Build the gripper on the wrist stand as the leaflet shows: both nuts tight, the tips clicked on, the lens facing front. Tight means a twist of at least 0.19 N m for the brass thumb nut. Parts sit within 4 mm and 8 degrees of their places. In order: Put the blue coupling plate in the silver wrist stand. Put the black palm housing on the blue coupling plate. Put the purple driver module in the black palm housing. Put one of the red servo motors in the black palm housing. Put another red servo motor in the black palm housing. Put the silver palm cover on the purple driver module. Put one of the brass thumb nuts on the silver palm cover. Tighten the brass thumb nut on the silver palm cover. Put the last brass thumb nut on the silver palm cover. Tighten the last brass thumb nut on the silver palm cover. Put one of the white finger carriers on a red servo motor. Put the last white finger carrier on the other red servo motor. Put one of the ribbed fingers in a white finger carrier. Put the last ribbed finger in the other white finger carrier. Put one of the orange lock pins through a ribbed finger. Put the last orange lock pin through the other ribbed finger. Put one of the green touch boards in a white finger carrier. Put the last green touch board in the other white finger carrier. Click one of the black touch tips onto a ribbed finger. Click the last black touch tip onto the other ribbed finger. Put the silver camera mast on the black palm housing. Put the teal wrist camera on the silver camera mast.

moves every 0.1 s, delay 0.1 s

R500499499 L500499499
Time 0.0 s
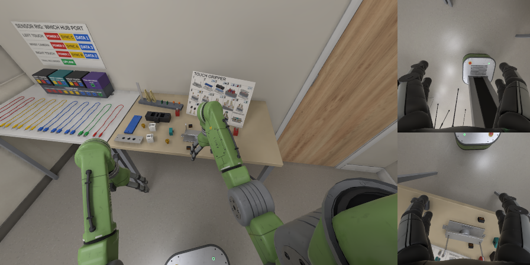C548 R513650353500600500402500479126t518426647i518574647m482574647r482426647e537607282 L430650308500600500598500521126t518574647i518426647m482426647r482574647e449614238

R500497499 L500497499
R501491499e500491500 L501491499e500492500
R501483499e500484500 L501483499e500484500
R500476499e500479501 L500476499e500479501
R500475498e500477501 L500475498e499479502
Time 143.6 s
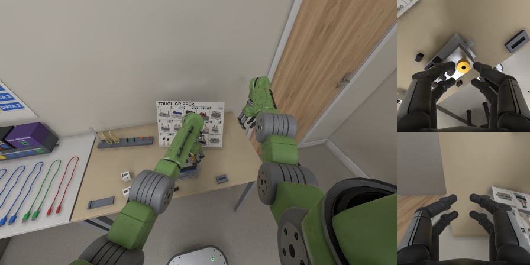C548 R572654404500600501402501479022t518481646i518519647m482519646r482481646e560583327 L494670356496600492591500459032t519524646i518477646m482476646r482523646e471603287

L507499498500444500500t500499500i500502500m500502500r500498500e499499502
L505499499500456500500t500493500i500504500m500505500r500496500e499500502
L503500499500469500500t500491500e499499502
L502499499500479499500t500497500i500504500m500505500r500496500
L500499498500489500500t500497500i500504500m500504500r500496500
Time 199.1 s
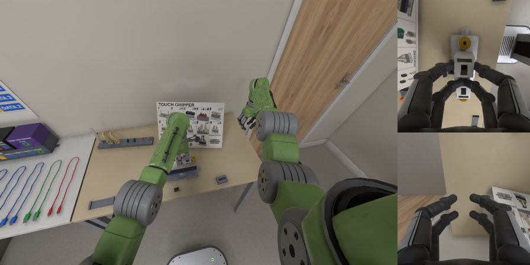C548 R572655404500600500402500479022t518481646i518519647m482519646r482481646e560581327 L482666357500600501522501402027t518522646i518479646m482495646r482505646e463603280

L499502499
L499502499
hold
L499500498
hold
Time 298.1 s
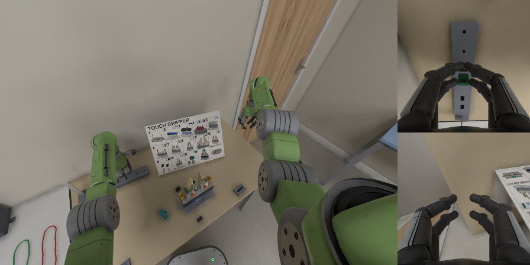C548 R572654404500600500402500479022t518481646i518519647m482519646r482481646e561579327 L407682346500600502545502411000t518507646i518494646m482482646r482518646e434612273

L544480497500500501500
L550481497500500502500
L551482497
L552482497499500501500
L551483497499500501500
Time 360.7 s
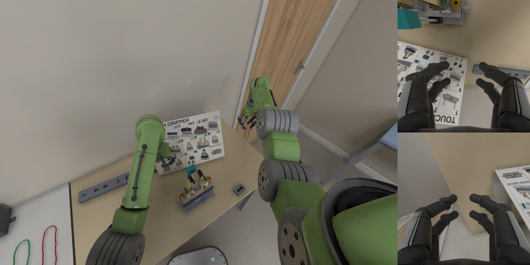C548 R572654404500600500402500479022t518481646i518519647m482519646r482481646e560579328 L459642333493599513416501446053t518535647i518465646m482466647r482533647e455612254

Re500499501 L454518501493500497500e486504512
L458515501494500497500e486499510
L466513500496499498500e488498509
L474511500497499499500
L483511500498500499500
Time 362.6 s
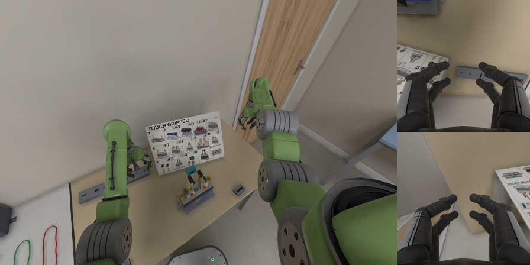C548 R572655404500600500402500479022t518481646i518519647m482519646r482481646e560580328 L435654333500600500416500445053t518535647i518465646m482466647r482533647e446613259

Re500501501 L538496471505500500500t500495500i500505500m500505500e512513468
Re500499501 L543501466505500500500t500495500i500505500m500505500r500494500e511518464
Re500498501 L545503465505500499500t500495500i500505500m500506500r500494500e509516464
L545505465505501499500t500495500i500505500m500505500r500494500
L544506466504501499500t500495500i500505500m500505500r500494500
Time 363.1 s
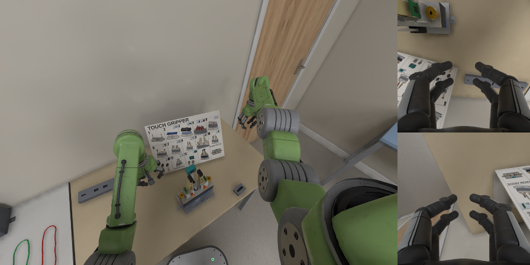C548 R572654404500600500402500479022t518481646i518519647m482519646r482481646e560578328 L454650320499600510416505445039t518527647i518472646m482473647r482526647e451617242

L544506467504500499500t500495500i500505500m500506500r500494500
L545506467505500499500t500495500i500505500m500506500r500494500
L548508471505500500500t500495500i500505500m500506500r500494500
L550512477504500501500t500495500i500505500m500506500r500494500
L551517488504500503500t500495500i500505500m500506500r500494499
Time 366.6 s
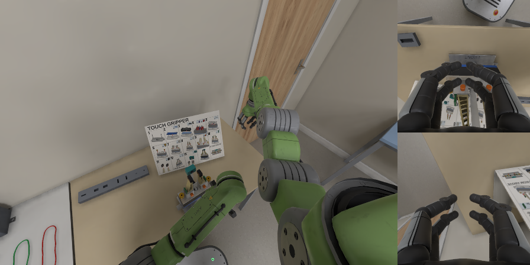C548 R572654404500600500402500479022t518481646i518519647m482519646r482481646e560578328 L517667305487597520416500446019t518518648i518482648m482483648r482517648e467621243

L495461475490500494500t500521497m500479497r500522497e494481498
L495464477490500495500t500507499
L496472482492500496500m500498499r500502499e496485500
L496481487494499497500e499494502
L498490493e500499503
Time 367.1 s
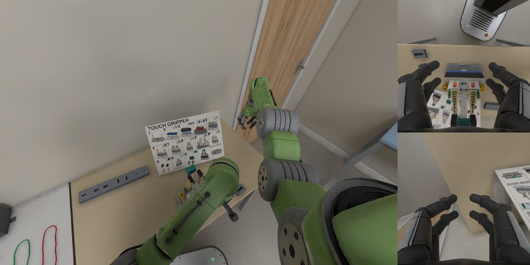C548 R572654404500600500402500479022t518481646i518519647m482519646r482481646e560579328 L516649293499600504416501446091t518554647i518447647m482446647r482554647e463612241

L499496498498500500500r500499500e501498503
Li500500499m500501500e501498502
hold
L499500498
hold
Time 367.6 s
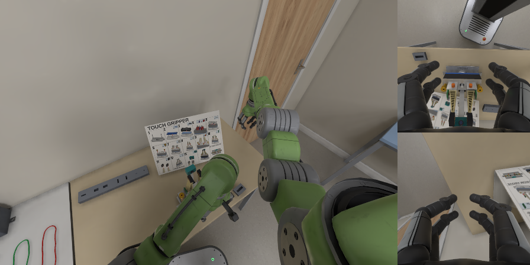C548 R572654404500600500402500479022t518481646i518519647m482519646r482481646e560579328 L515646292500600500416500446091t518554647i518447646m482446647r482554647e463611241

hold
L499499498
hold
hold
hold
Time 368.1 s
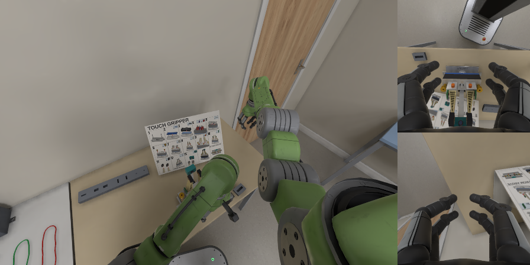C548 R572654404500600500402500479022t518481646i518519647m482519646r482481646e560579328 L515646291500600500416500446091t518554647i518447646m482446647r482554647e463611241

hold
hold
hold
hold
hold
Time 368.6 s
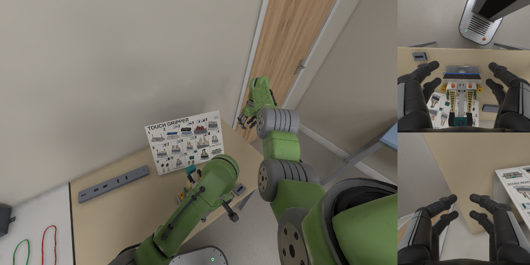C548 R572654404500600500402500479022t518481646i518519647m482519646r482481646e560579328 L515646291500600500416500446091t518554647i518447646m482446647r482554647e463611241

done
